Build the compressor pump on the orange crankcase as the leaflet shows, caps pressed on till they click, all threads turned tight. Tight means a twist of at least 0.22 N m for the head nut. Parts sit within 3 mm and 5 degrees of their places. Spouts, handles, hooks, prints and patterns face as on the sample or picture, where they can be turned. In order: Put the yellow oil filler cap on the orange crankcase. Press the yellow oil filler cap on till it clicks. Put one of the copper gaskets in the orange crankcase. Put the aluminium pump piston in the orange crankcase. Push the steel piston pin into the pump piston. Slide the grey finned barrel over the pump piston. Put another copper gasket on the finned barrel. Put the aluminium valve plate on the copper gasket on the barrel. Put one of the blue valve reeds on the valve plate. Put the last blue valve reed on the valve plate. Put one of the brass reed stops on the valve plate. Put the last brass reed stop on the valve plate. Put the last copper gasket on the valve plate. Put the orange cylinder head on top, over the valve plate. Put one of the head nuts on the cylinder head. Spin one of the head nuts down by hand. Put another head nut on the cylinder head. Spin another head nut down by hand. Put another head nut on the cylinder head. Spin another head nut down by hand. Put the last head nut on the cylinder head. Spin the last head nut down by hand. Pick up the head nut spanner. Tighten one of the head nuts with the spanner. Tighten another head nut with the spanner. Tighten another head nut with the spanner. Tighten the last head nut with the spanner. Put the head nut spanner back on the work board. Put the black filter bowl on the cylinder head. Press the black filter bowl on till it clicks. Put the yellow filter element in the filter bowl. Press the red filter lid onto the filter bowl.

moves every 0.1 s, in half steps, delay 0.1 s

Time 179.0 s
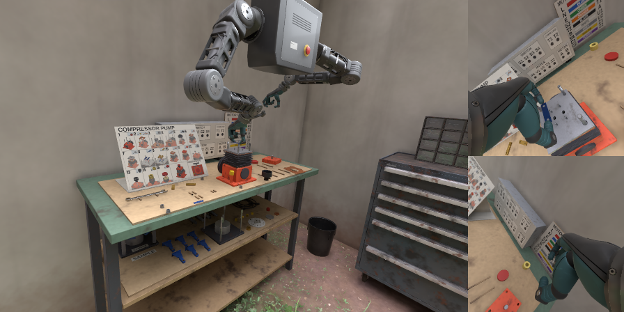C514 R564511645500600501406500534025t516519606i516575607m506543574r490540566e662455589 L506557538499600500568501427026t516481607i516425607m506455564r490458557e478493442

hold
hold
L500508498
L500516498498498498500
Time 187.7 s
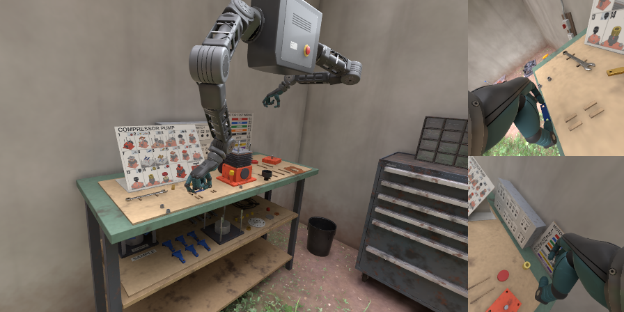C514 R564511645500600501406500534025t516519606i516575607m506543574r490540566e662455589 L470593465499600499575501567026t516481606i516425607m506455565r490458557e482477424

hold
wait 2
L504494508500506500500
L510484518500512500500
L521468537500522500500e490496500
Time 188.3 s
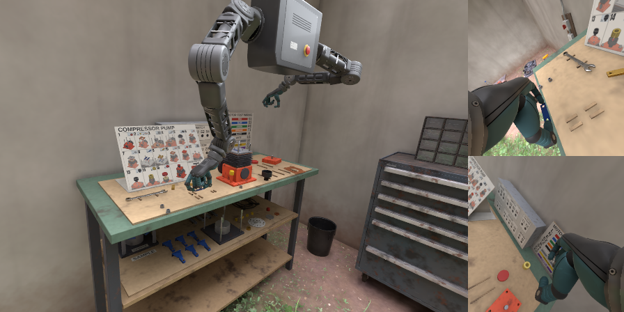C514 R564511645500600501406500534025t516519606i516575607m506543574r490540566e662455589 L470592466499600499575501566026t516481606i516425607m506455565r490458557e482477424

L529454551500530500500e488496500
L532446561500536500500e490496500
L534444565500536500500e492498500
L534442567500538500500
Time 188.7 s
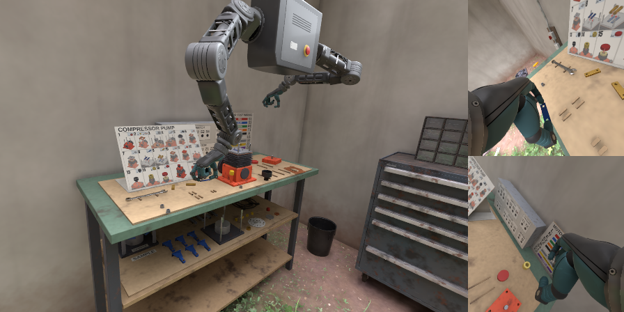C514 R564511645500600501406500534025t516519606i516575607m506543574r490540566e662455589 L476583475499600499587501550026t516481606i516425607m506455565r490458557e480476423

L534442567500538500500
L534442565500540500500
L536442565502538500500
L534442565502538500500
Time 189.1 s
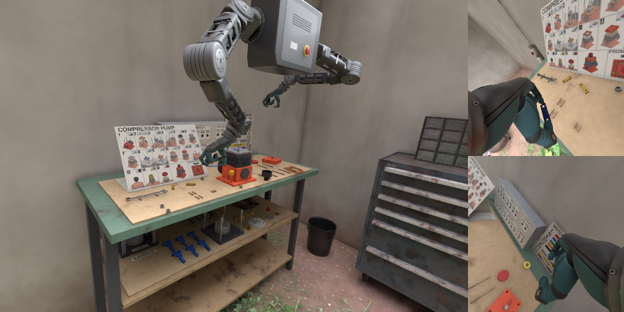C514 R564511645500600501406500534025t516519606i516575607m506543574r490540566e662455589 L483572489499600499597502525026t516481606i516425607m506455565r490458557e479477424

L536444565500538500500
L536444567500540500500e496516514
L536444567500540500500e496518516
L534446569500540500500e500520518
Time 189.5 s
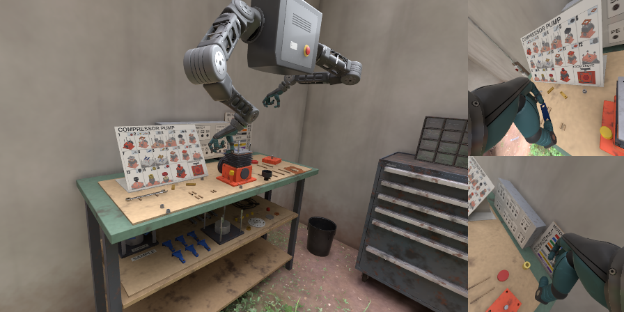C514 R564511645500600501406500534025t516519606i516575607m506543574r490540566e662455589 L490560502498600499600502498026t516481606i516425607m506455565r490458557e479479426

L538448569502540500500e505524520
L538452571502540500500e507528524
L538456571500542500500e507532528
L540466575500542498500e509536536
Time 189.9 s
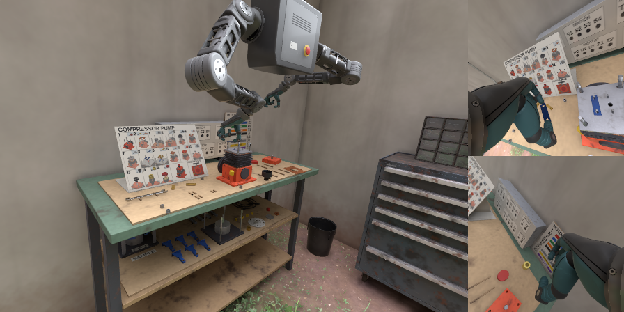C514 R564512645500600501406500534025t516519606i516575607m506543574r490540566e662455589 L498549517498600500595502470026t516481606i516425607m506455565r490458557e480484430

L542480575500542498500e509540540
L540506573500540500500e507540544
L536530567500540500500
L529552555500534498500
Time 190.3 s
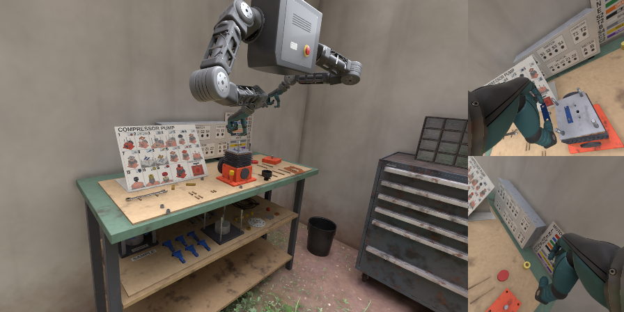C514 R564511645500600501406500534025t516519606i516575607m506543574r490540566e662455589 L507546534498600499581501441026t516481606i516425607m506455565r490458557e482494441

L521562543500526498500
L515552528502516498500
L512534516502510500500
L504516506
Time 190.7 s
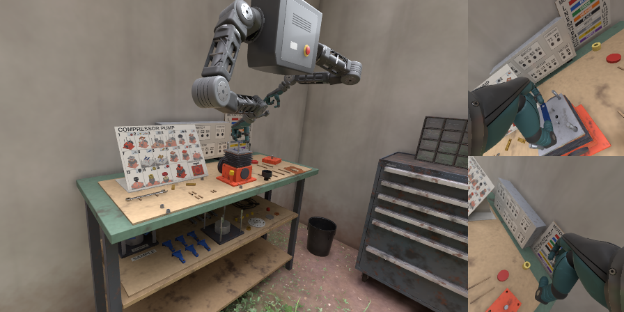C514 R564511645500600501406500534025t516519606i516575607m506543574r490540566e662455589 L511557542499600500570501428026t516481606i516425607m506455565r490458557e482497446

L500506502500502500500
hold
hold
L500508500
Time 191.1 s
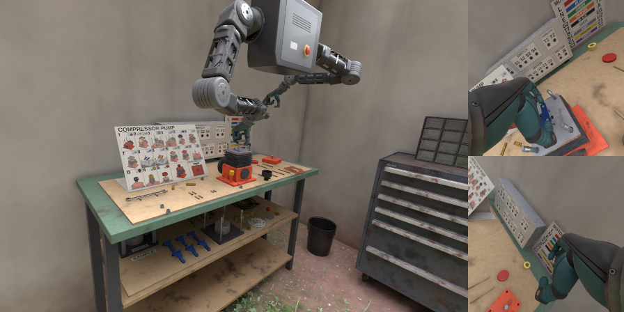C514 R564511645500600501406500534025t516519606i516575607m506543574r490540566e662455589 L511558542499600500569501427026t516481606i516425607m506455565r490458557e482497446

L500514500
L500516500
L500512500
L500510500
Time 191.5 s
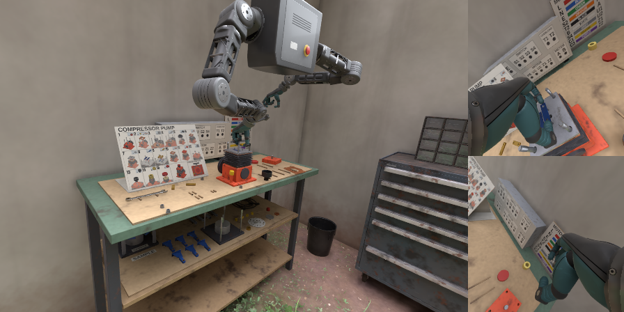C514 R564511645500600501406500534025t516519606i516575607m506543574r490540566e662455589 L511561542499600500569501427026t516481606i516425607m506455565r490458557e482497446

L500510500
L500510500
L500510500
L500514500
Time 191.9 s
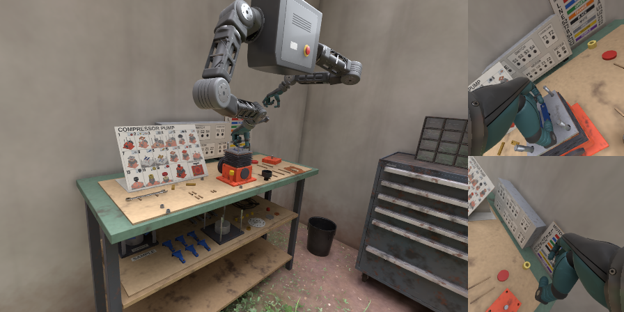C514 R564511645500600501406500534025t516519606i516575607m506543574r490540566e662455589 L511563542499600500569501427026t516481606i516425607m506455565r490458557e483498447

L500516500
L500512500
hold
hold
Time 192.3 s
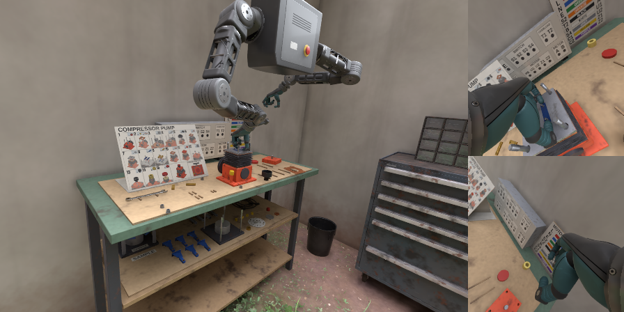C514 R564511645500600501406500534025t516519606i516575607m506543574r490540566e662455589 L511565542499600500569501427026t516481606i516425607m506455565r490458557e483498447

hold
Lt499499500i500502500
Lt500501500i500501500
Lt499502501i500498500
Li500497500
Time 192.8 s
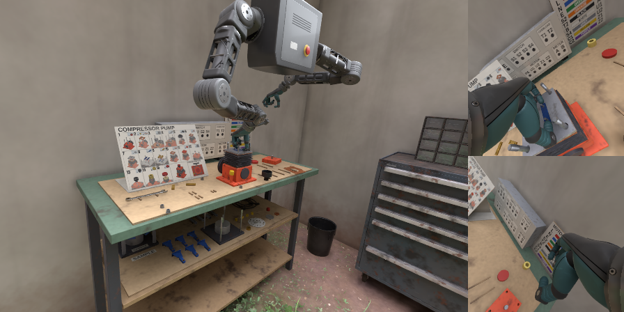C514 R564511645500600501406500534025t516519606i516575607m506543574r490540566e662455589 L511565542499600500569501427026t516481607i516425607m506455565r490458557e483498447

Lt500502500
Lt500501500
L500492500e494500504
L500480500
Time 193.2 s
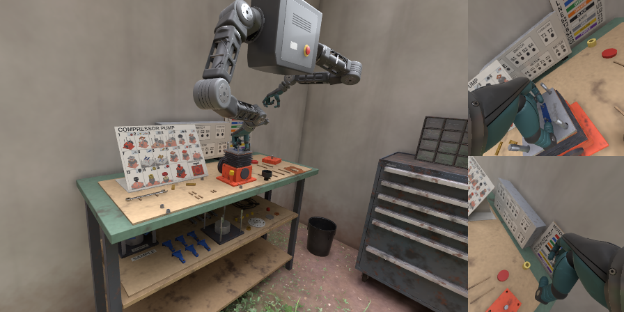C514 R564511645500600501406500534025t516519606i516575607m506543574r490540566e662455589 L511565542499600500569501427029t516483607i516422607m506455565r490458557e483498447

L500460500m500501503r500501503
L500442500m500501505r500501505
L500434500m500500506r500501505
L500436500t500501500m500500506r500501505
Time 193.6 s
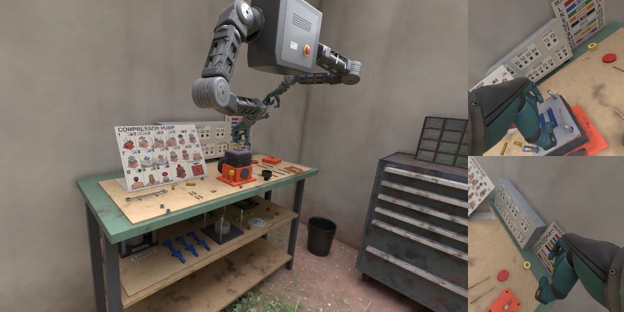C514 R564511645500600501406500534025t516519606i516575607m506543574r490540566e662455589 L511554542499600500569501427029t516483607i516422607m506456569r490459561e482497446

L500450500r500501504
L500466500m500500503
L500482500r500500502e496502504
Lm500500501
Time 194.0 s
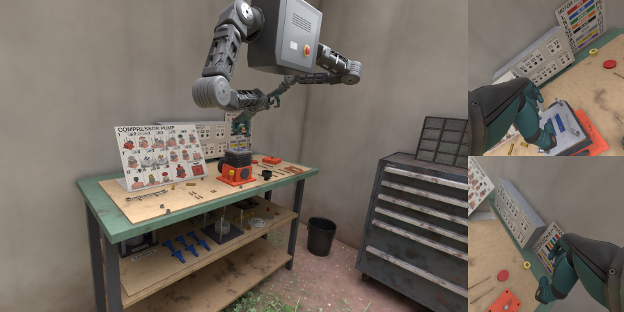C514 R564511645500600501406500534025t516519606i516575607m506543574r490540566e662455589 L511547542499600500569501427030t516484607i516422607m506456574r490460565e483496445

hold
hold
L488498494500494500500t500501501i499499501
L474494485500486500500
L451490471500476500500
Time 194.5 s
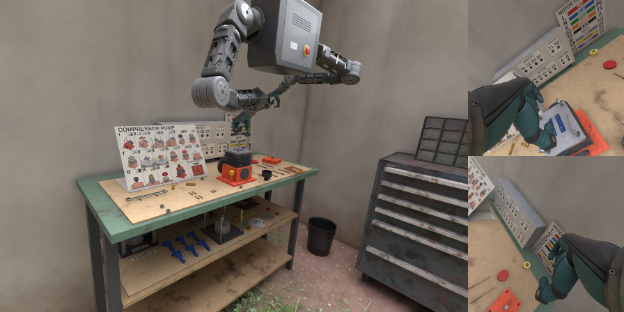C514 R564511645500600501406500534025t516519606i516575607m506543574r490540566e662455589 L511546542499600500570501428030t516484607i516422608m506456574r490460566e482496445

L433486458500466500500
L417492450498460502500
L415504448498458502500e471464467
L421532452500460500500
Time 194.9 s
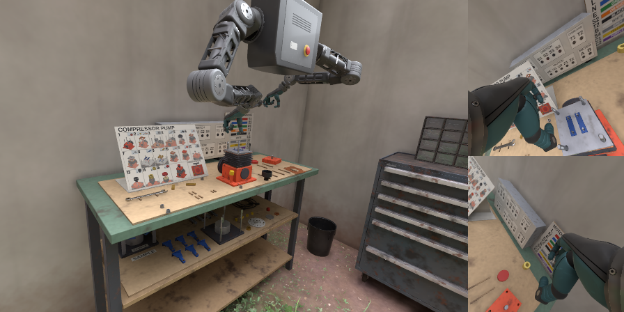C514 R564511645500600501406500534025t516519606i516575607m506543574r490540566e662455589 L498544534499600499583501445031t516485608i516421608m506456574r490460566e479491438

L429556456500462500500
L437576460500464500500
L441582464500468502500
L443584464500470500500
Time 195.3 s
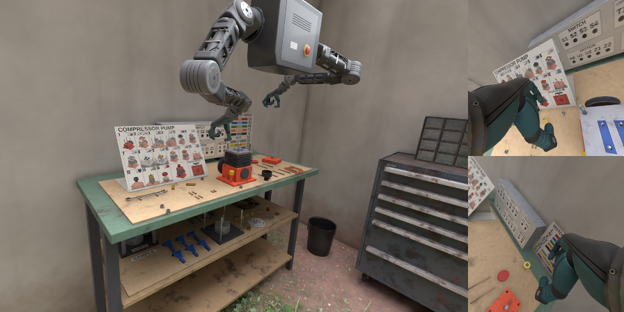C514 R564511645500600501406500534025t516519606i516575607m506543574r490540566e662455589 L482556524499600499596501472031t516485608i516421608m506456574r490460566e475486434

L445582465500470500500e498504504
L445582465500470500500
L443584466500472500500
L445584467500472500500
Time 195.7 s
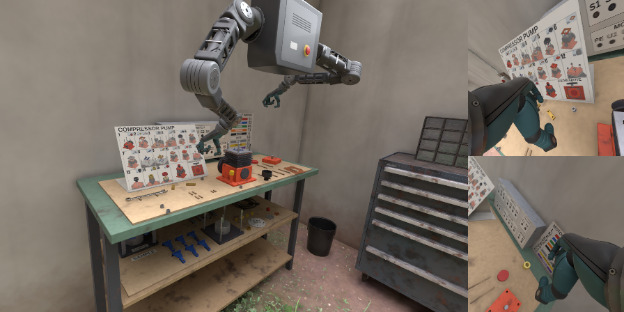C514 R564511645500600501406500534025t516519606i516575607m506543574r490540566e662455589 L470573517499600499600501493031t516485608i516421608m506456574r490460566e475487435

L447584467500472500500
L449582469500474500500
L453576471500476500500e507522524
L465558479500482500500e503518522
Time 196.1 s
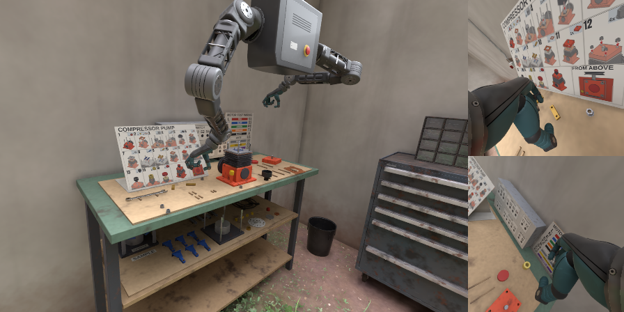C514 R564511645500600501406500534025t516519606i516575607m506543574r490540566e662455589 L461588511499600500600501510031t516485608i516421608m506456574r490460566e478490438

L478538487500488500500e502512516
L490518494
hold
hold
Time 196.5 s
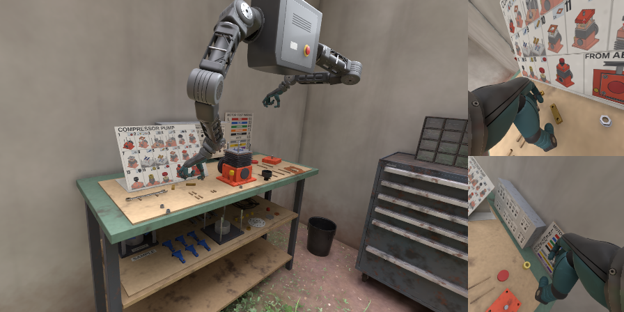C514 R564511645500600501406500534025t516519606i516575607m506543574r490540566e662455589 L455597507500600500598500519031t516485608i516421608m506456574r490460566e478493441

hold
L498510506
L494520512
L494528516
L494532512
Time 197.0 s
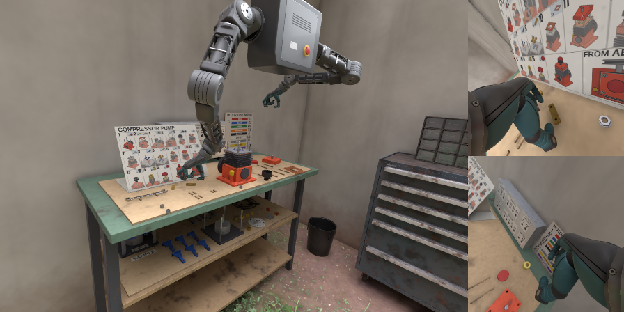C514 R564512645500600501406500534025t516519606i516575607m506543574r490540566e662455589 L455599508500600499598501519031t516485608i516421608m506456574r490460566e479494443

L496532506
L498528502
L500516500
hold
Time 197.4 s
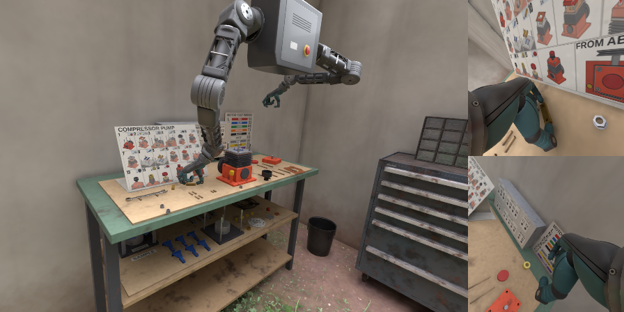C514 R564511645500600501406500534025t516519606i516575607m506543574r490540566e662455589 L454605510500600499598501519031t516485608i516421608m506456574r490460566e480497447

hold
Lt501495499i501505500
hold
L502506500
L504504500500500500500t500499500i500501500
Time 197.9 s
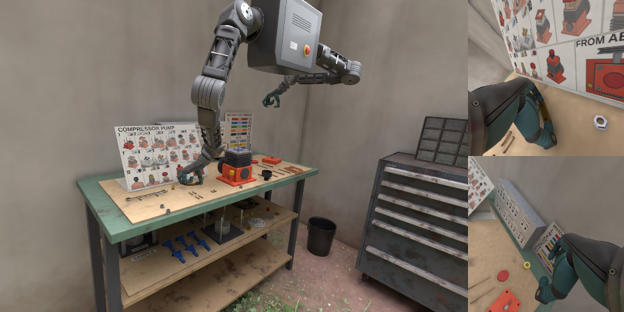C514 R564512645500600501406500534025t516519606i516575607m506543574r490540566e662455589 L453606510499600499598501519027t516482607i516424607m506456574r490460566e480497447

Lt500497499i500503499m500500498r500500498
Lt500496499i500504499m500500497r500500497
Lm500500497
Lm500500497r500500497
L502498500m500500497r500500497
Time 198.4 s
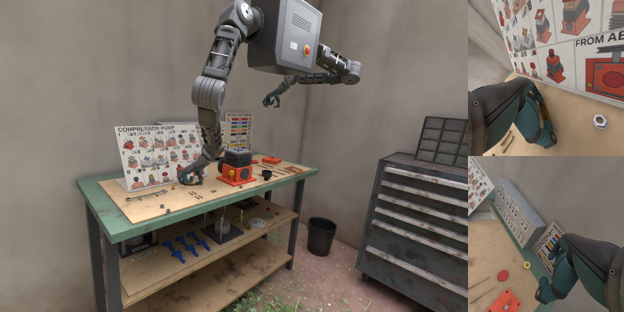C514 R564511645500600501406500534025t516519606i516575607m506543574r490540566e662455589 L454606510499600499598501519026t516481606i516424607m506456571r490460563e480497447

L502490500
L502476500m500500497r500499497
L500460500
L500452498m500500497r500499498
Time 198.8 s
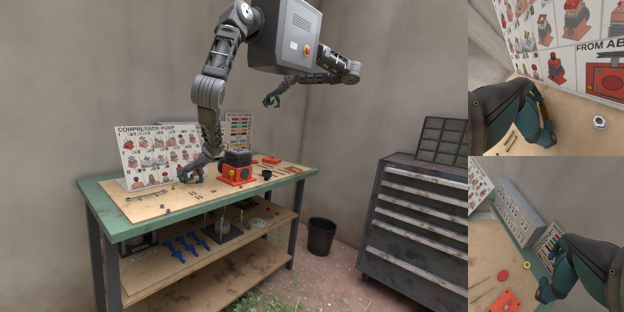C514 R564511645500600501406500534025t516519606i516575607m506543574r490540566e662455589 L454601510499600499598501519026t516481606i516424607m506456567r490459559e480496445

L500450500e485480478
L500460500m500499498r500499498e484484484
L500472500
L500486498
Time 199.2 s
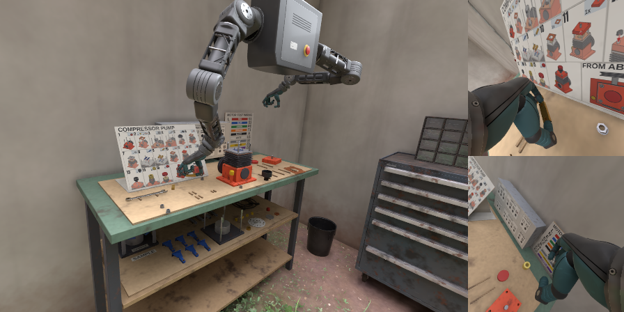C514 R564511645500600501406500534025t516519606i516575607m506543574r490540566e662455589 L454594510499600499598501519026t516481606i516424607m506455565r490458557e477493441

L500494500
hold
hold
L512476506500506500500
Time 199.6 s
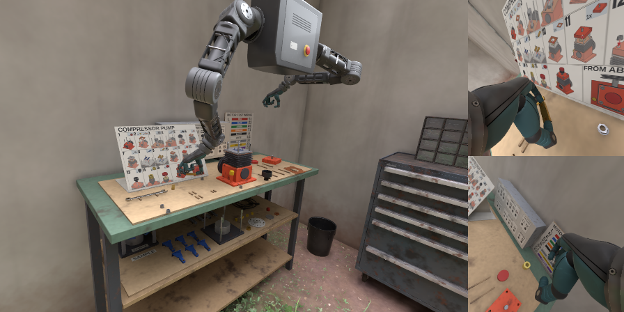C514 R564511645500600501406500534025t516519606i516575607m506543574r490540566e662455589 L454592510499600499598501519026t516481606i516424607m506455565r490458557e477492440

L528452513500516502500
L545430521500526502500
L557422528500532500500
L563414534500534500500e482478482
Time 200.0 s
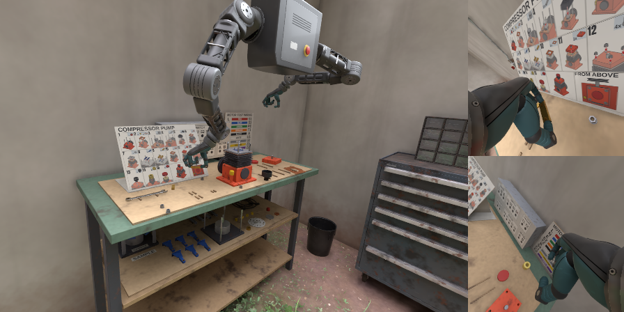C514 R564511645500600501406500534025t516519606i516575607m506543574r490540566e662455589 L460582513498600499600502506026t516481606i516424607m506455564r490458557e476489437

L567416534500536500500
L567416536500536500500
L567418536500536500500
L567418536500536500500
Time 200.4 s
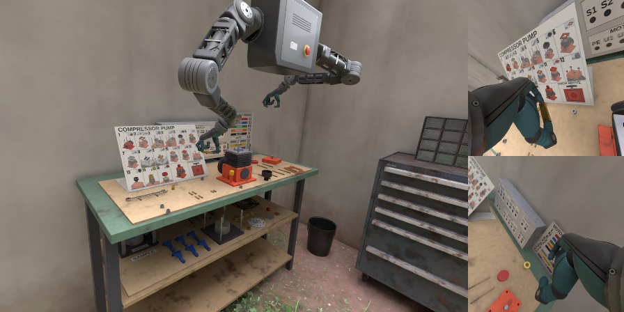C514 R564511645500600501406500534025t516519606i516575607m506543574r490540566e662455589 L476562521498600500598502478026t516481606i516424607m506455564r490458557e474485434

L567418536500536498500
L569422536500538498500e498506508
L573430540500540500500e502514514
L581454544500544500500
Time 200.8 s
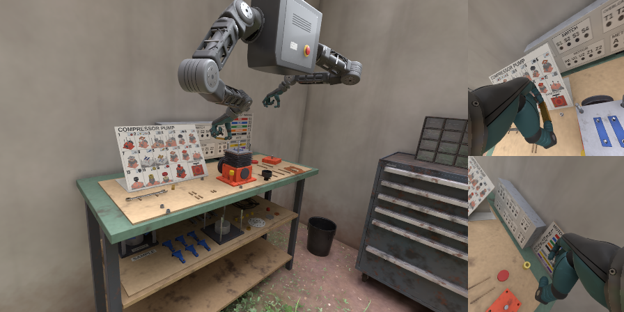C514 R564512645500600501406500534025t516519606i516575607m506543574r490540566e662455589 L488548528498600500590501456026t516481606i516424607m506455564r490458557e474485434

L587484546500546498500
L571532538500538498500
L549568525500528500500
L530572515500518500500
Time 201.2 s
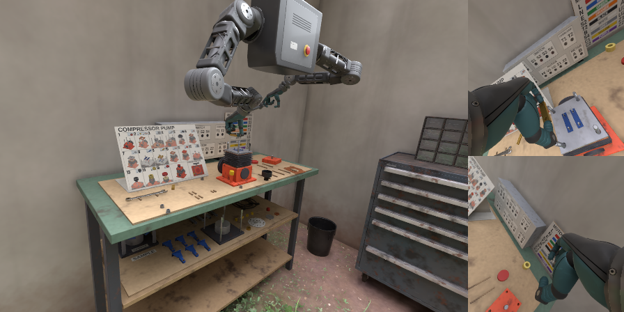C514 R564511645500600501406500534025t516519606i516575607m506543574r490540566e662455589 L504551536498600499573501431026t516481606i516424607m506455564r490458557e478492440

L518552510502510498500
L508526504
hold
L502500500500500500500
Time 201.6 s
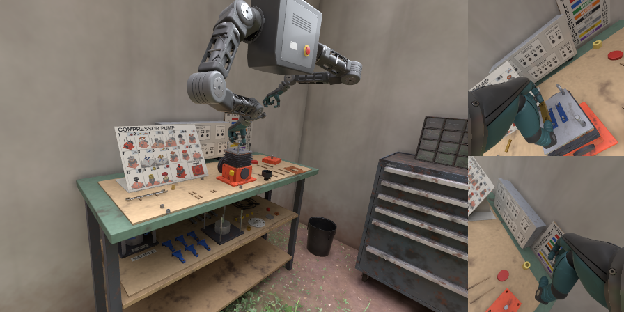C514 R564511645500600501406500534025t516519606i516575607m506543574r490540566e662455589 L507558538499600500569501428026t516481606i516424607m506455564r490458557e479493442

L500500500e494502504
hold
hold
L500508500
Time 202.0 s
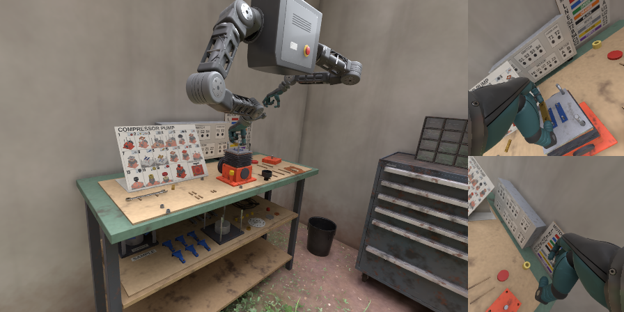C514 R564511645500600501406500534025t516519606i516575607m506543574r490540566e662455589 L507558538499600500569501428026t516481606i516424607m506455564r490458557e478494442

L498516500500502500500
L498516500
L498512500
L500510500
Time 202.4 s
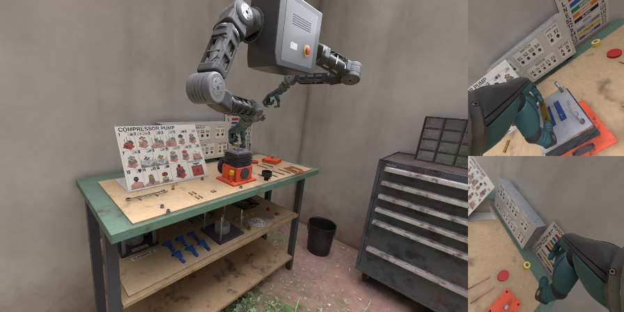C514 R564511645500600501406500534025t516519606i516575607m506543574r490540566e662455589 L507560538499600500569501427026t516481606i516424607m506455564r490458557e478494442

L500508500
L500508500
L500510500
L500512502
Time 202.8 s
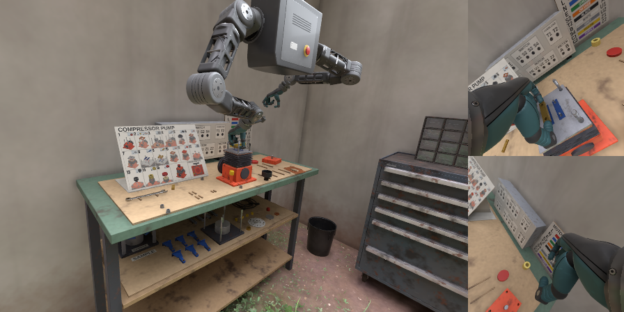C514 R564511645500600501406500534025t516519606i516575607m506543574r490540566e662455589 L507562538499600500569501427026t516481606i516424607m506455564r490458557e478494442

L500514502
L500510500
hold
hold
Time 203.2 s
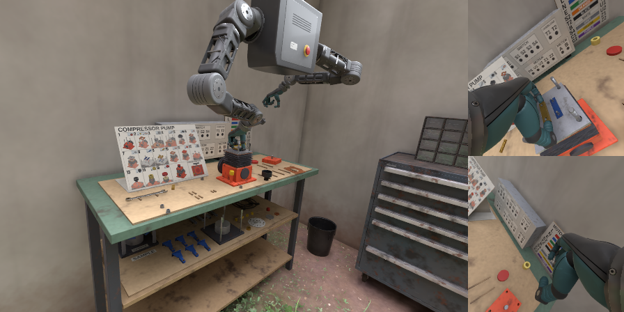C514 R564511645500600501406500534025t516519606i516575607m506543574r490540566e662455589 L507565538499600500569501427026t516481606i516424607m506455564r490458557e479494443

Lt500498500i500503499
L500500500t500499500i500501500
Lt499501500i500499500
Lt499502500i500498500
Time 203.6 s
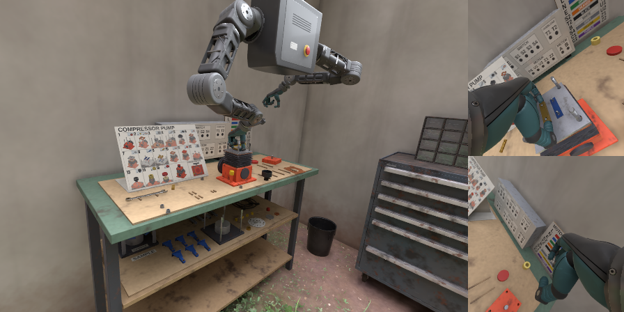C514 R564511645500600501406500534025t516519606i516575607m506543574r490540566e662455589 L507565538499600500569501427027t516481607i516424607m506455564r490458557e479494443

hold
Lt501501500
L500498500t501501500m500500501r500500501
L500486500m500501505r500501505
